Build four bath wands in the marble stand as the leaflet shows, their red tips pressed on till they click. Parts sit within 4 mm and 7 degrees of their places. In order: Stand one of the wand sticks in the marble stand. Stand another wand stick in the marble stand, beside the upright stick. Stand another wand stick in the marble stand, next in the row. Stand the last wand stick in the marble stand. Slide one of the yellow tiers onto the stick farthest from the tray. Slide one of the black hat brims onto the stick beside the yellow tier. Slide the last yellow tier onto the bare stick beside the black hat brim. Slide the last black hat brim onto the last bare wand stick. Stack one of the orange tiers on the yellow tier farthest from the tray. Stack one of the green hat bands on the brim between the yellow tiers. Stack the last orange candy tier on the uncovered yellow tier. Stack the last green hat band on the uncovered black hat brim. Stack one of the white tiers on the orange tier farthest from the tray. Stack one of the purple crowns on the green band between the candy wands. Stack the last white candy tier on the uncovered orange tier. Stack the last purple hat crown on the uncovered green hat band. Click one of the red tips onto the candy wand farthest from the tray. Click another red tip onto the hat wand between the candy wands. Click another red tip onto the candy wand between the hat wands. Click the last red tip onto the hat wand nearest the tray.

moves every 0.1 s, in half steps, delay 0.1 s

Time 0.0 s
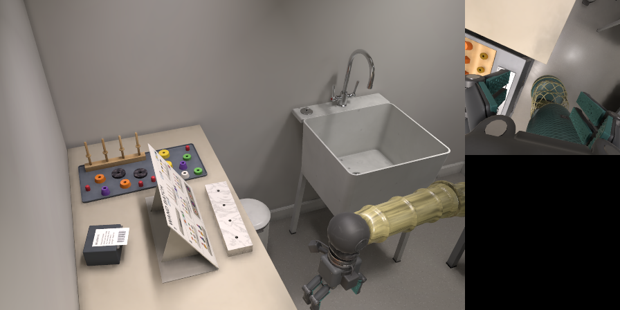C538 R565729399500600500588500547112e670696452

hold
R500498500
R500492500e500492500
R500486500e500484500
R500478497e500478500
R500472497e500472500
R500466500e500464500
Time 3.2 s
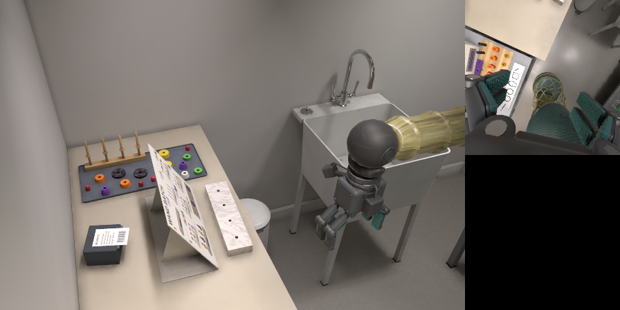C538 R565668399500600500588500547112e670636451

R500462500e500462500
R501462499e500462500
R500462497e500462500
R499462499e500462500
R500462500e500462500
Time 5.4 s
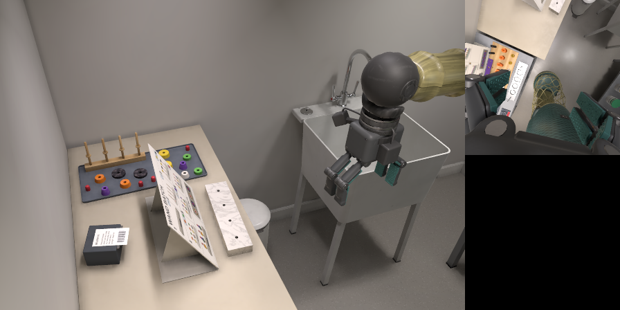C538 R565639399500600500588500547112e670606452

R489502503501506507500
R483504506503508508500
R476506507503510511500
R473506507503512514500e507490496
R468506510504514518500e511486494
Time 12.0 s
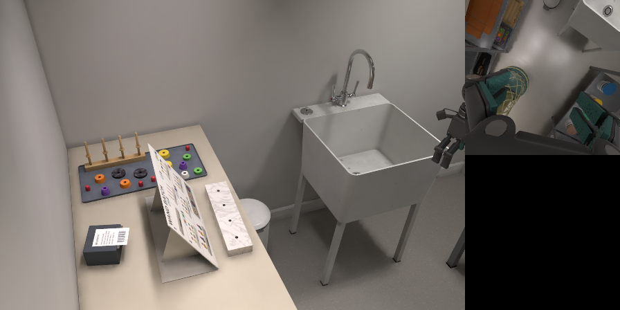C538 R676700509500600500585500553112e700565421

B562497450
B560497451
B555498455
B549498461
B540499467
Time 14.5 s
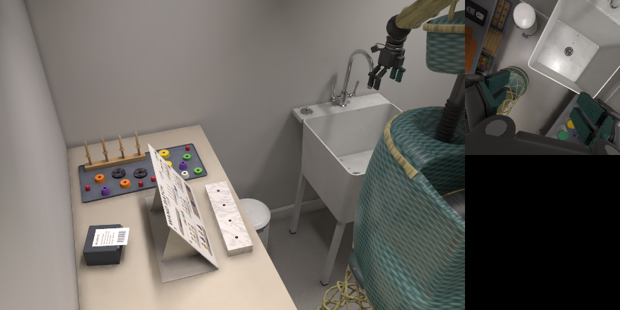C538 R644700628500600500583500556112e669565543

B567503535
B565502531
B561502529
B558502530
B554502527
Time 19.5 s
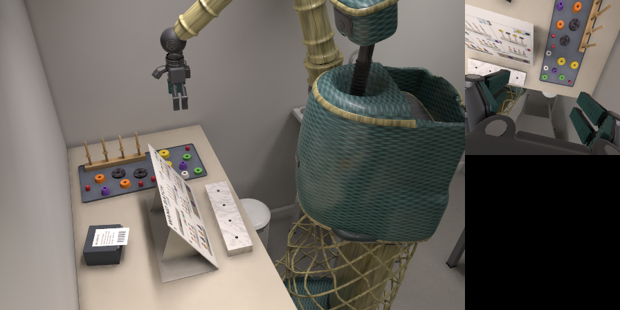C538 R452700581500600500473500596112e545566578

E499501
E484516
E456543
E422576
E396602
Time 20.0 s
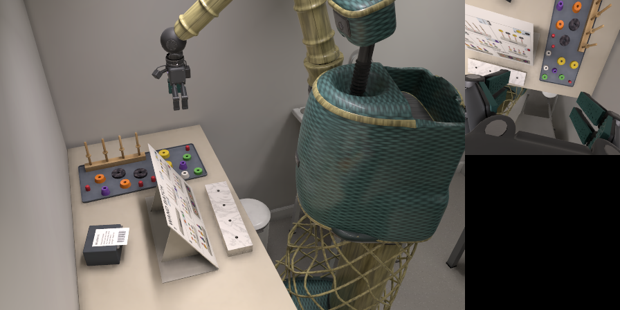C538 R452700581500600500474500596112e545566578

E384613
E392606
E416582
E451549
hold
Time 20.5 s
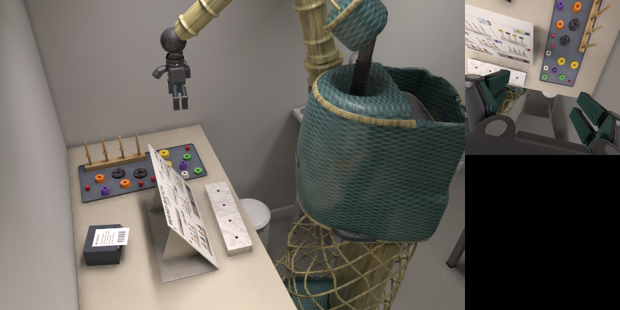C538 R452700581500600500474500596112e545566578

hold
hold
hold
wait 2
R486512508500500500460
R471526518500500500460
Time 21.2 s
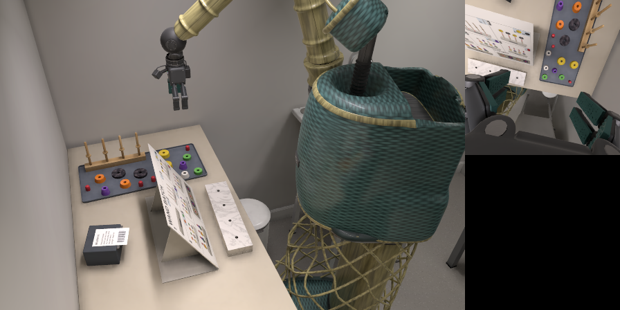C538 R452700581500600500473500596112e543566579

R451544528500500500460
R435556536500498500460
R430560540500498500468
R432560541
R432560541
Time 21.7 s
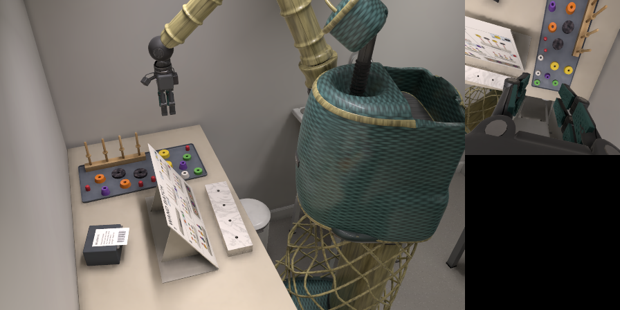C538 R436714591501600500473501596046e522576586

R431560542
R428560541501498502500
R430562540
R430560540
R430560540
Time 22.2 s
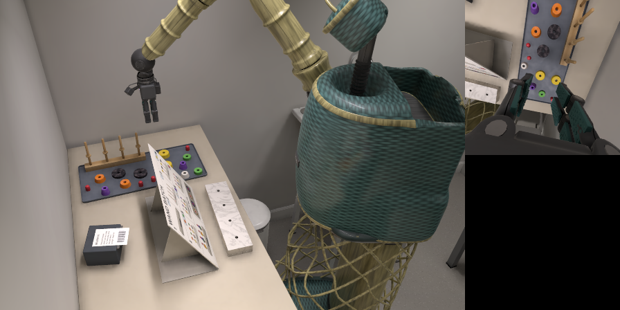C538 R417731602501600500472501596046e502592594

R430560540
R432558540501498504500
R439552537
R449544529
R464530518
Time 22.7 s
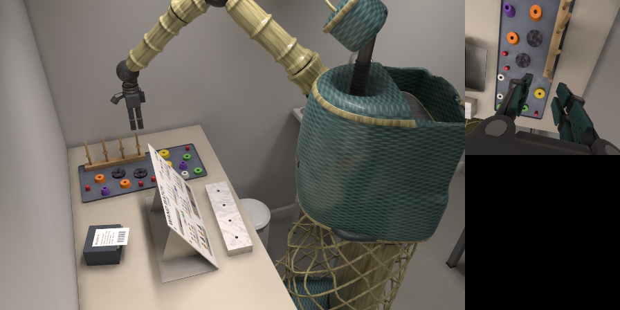C538 R399746613501600500471500596046e486609601

R478516511
R491506504
hold
hold
hold
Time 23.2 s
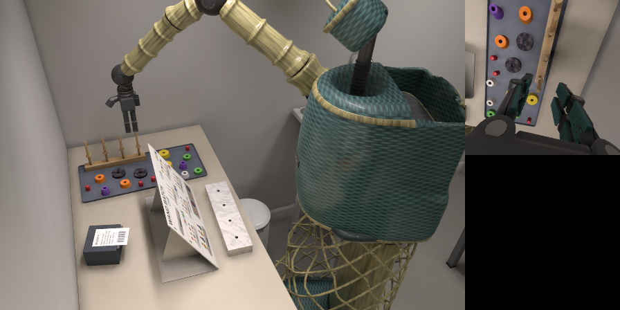C538 R395750615500600500471500596046e484613602

hold
R501498497
R501496497
hold
R499498498
R499500498
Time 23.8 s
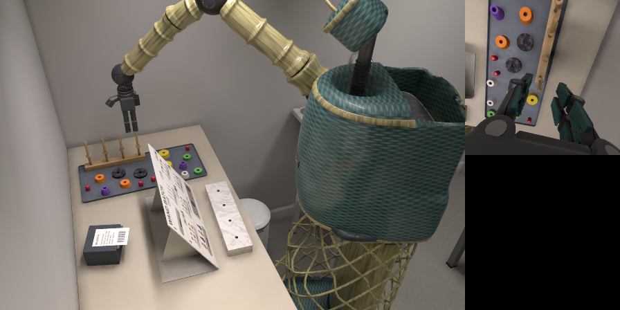C538 R395750615500600500471500596046e484612602

hold
R501510497500500500483
R502530495
R502548493
R499556496
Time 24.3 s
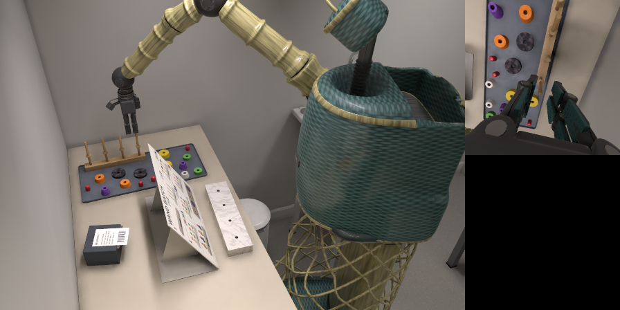C538 R395756614500600500471500596029e482616601

R500552500
R502536499
R502518499
R502506499
hold
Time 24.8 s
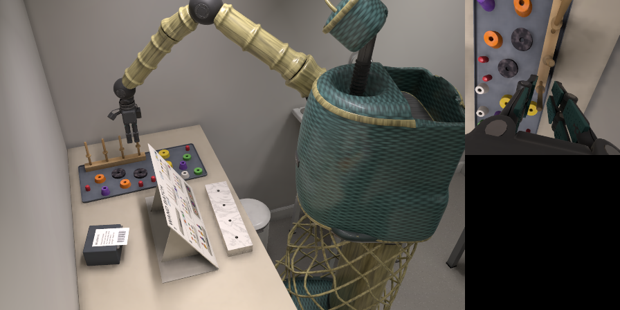C538 R395764614500600500471500596029e479621602

hold
R500498500500500500471
hold
hold
hold
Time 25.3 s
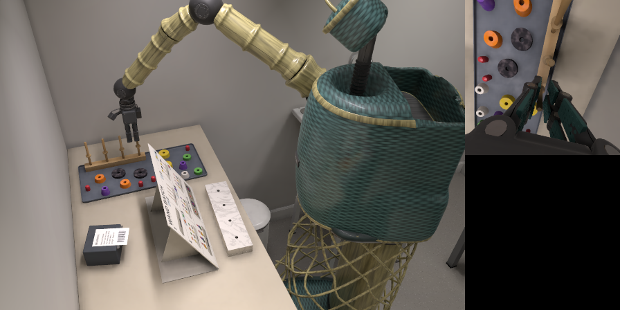C538 R395764614500600500471500596009e479621602

hold
hold
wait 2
Re502502510
Re507504534
Re510506554
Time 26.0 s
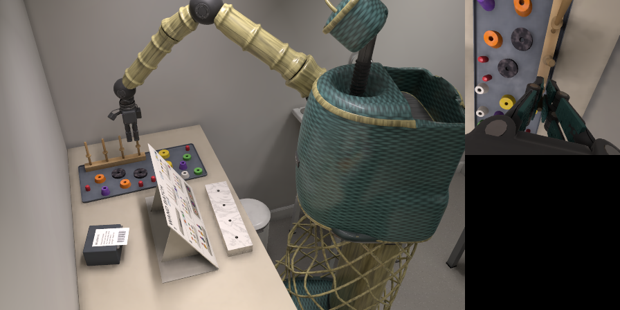C538 R395764614500600501471499596008e479621605

Re511508562
Re511512562
Re513516561
Re513518561
Re513520561
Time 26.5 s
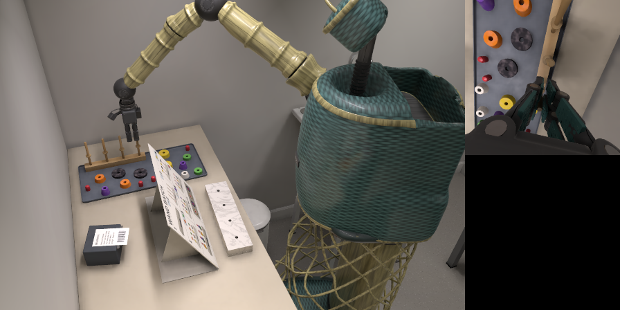C538 R395764614500600500471500596008e483625622

Re513524561
Re513528561
Re515530561
Re514534559
Re514538559
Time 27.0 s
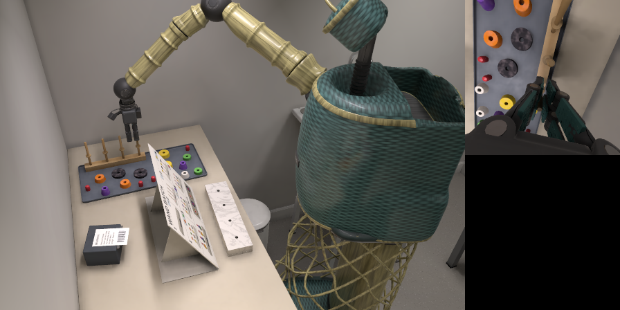C538 R395764614500600500471500596008e487632638

Re514542559
R500490500e516528545
R500470500e516502524
R503458497
R508460493
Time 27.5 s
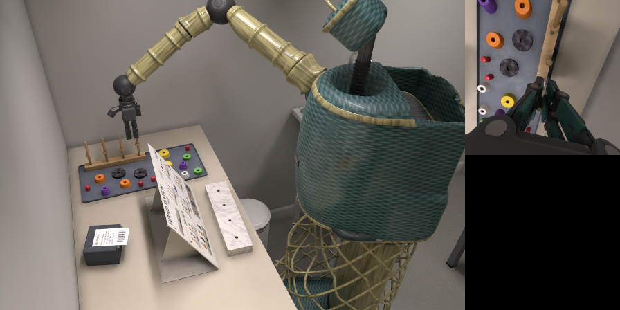C538 R395759614500600500471500596008e491636648

R521466483
R544472470
R564472456
R580470445e536452503
R588470440e537452503
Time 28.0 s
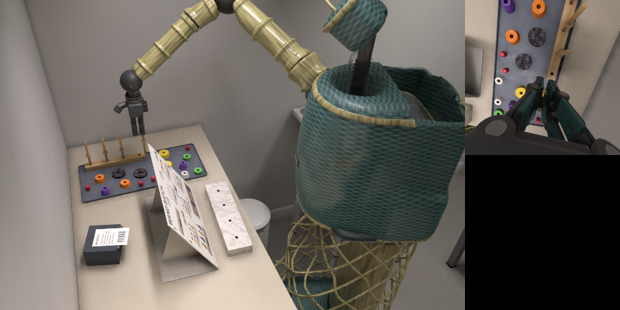C538 R409751605499600500471499596008e498625648

R587472438e535450497
R586474439e533452491
R586476439
R587478436
R585480432e524458480
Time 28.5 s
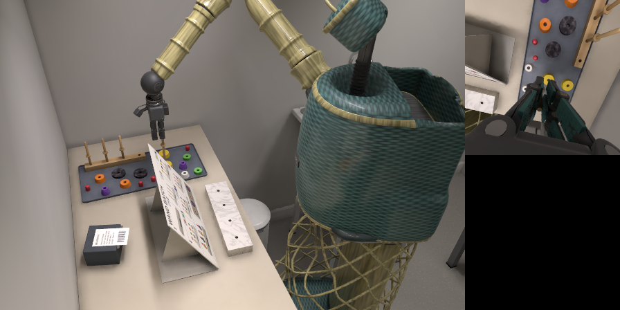C538 R432744588499600500471499596008e507610644

R583486431
R580492430
R578496425
R573498418e498468451
R569502413e490474446
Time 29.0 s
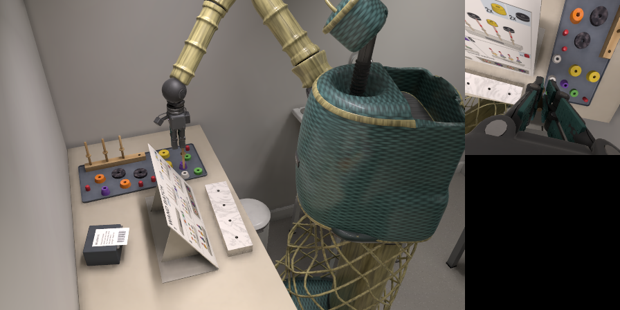C538 R454742568499600501471499596008e510599632

R562506411
R557508409
R555508405e481480419
R557508405
R556508407
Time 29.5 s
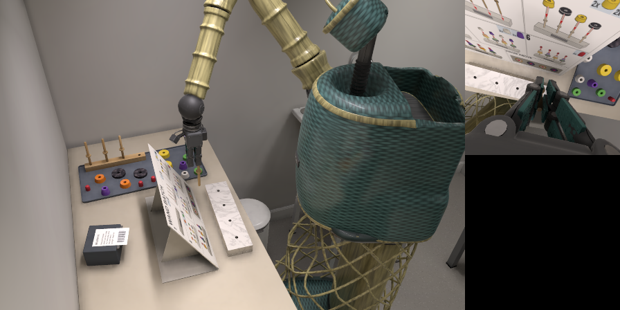C538 R471744544500600501471499596008e506592608

R555510405e488486408
R555510405
R556512407
R555512405497500499500e496494403
R555512405e497500405
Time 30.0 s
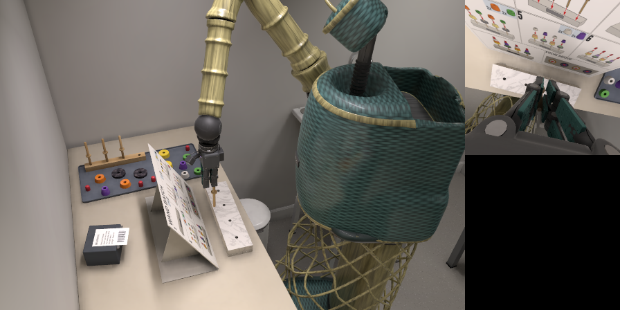C538 R486747519500600501471499596008e505588580

R556514407e502500400
R554516412e506504405
R547516422
R536514439
R524510458
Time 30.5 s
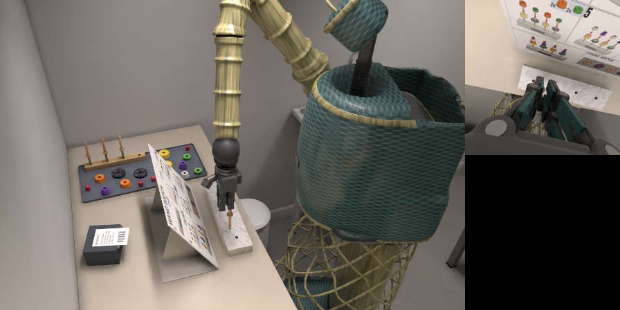C538 R500751497500600501471499596008e508588555

R513506478
R505502490
hold
hold
hold
hold
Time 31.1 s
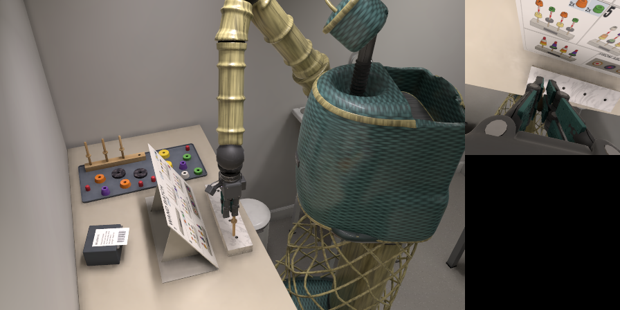C538 R501752494500600500471500596008e508589551

hold
R501500502
hold
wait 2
R509508507
R516518513
